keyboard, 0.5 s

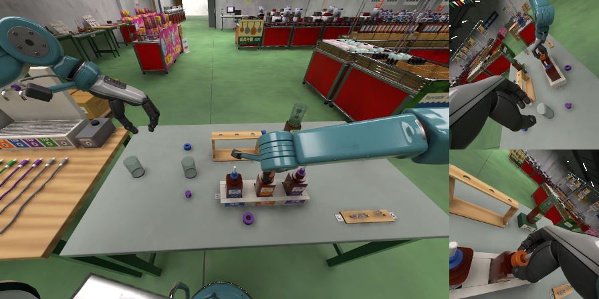R 145 399 294, 1 100 0, 54 0 84, 28, tips 15 25 124, 24 67 125, 6 68 125. L -227 248 338, 0 100 -1, -92 0 -39, 26, tips 15 -26 125, 23 -67 125, 6 -67 125. Base. Head 12 45. Camera 1341, 0 70 71, 100 0 0

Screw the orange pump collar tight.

R> q2 z2 thumb -2 -17 4 index 1 9 2 middle 0 9 3
